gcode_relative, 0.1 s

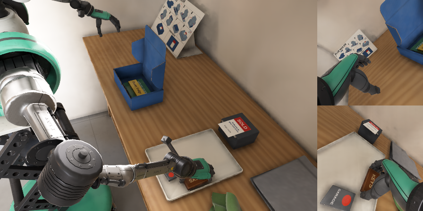R 440 -495 779, 3 7 -100, 99 -13 2, 80, tips 16 0 124, 21 94 125, 4 95 125, -12 95 121, -27 91 109. L 507 361 946, 23 -7 -97, -91 33 -24, 84, tips 15 3 125, 21 -96 126, 4 -97 126, -13 -97 121, -28 -97 106. Base. Camera 54 -791 1573, 42 59 -69, 84 -54 5

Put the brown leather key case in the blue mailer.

T1 G91 G1 X-0.1 Y0.0 Z9.0 A0.0 B0.0 C0.0 S65.4
T2 G91 G1 X0.0 Y0.0 Z0.0 A0.0 B0.0 C0.0 S83.4
